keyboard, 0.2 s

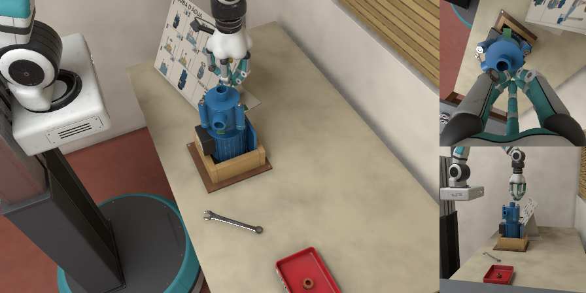R -26 655 734, -3 100 -1, 100 3 1, 9, tips 0 -12 147, 11 -4 147, 7 10 147, -7 10 147, -11 -4 147. Base. Camera 973, -6 78 62, 100 8 0

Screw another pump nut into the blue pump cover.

> a2 r1 w6 q24 x3
